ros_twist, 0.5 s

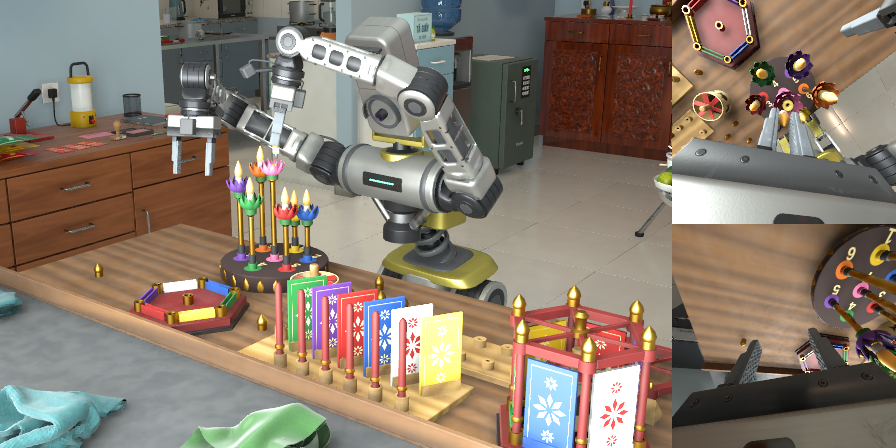R 443 -279 221, 19 10 -98, -47 88 0, 66. L 380 -71 308, 14 -15 -98, -73 -68 0, 15. Base. Camera 1665 1308 680, -70 -66 -29, -68 73 -1

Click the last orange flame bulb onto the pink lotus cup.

right_twist: {linear: {x: 0.000, y: 0.000, z: 0.000}, angular: {x: 0.00, y: 0.00, z: 0.00}}
right_gripper: {position: 0.066}
left_twist: {linear: {x: -0.002, y: -0.018, z: -0.003}, angular: {x: 0.00, y: 0.00, z: 0.00}}
left_gripper: {position: 0.000}
cmd_vel: {linear: {x: 0.000, y: 0.000}, angular: {z: 0.000}}
